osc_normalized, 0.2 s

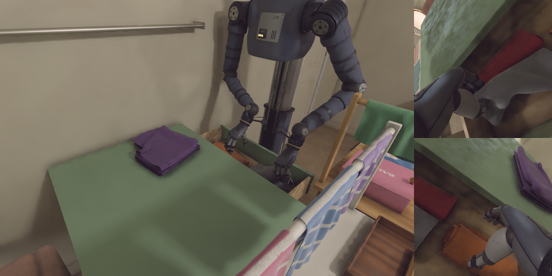R 264 23 777, -7 3 -100, 99 -7 -7, 91, tips 15 -6 124, 21 100 125, 4 100 125, -13 100 122, -27 100 104. L 246 292 768, -15 13 -98, -99 6 15, 15, tips 16 -35 123, 21 -65 125, 4 -65 125, -12 -62 122, -28 -63 110. Base. Camera 1039 646 1441, -56 -64 -53, -76 65 3

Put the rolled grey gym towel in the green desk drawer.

[0.000, 0.000, 0.000, 0.000, 0.000, 0.000, -0.89, 0.000, 0.000, 0.000, 0.000, 0.000, 0.000, 0.000, 0.000, 0.000, 0.000, 0.000, 0.000, 0.000, 0.000, 0.000, 0.052, -0.023, 0.077, 0.018, -0.046, -0.033, 0.99, 0.000, 0.000, 0.000, 0.000, 0.000, 0.000, 0.000, 0.000, 0.000, 0.000, 0.000, 0.000, 0.000, 0.000, 0.000, 0.000, 0.000, 0.000]
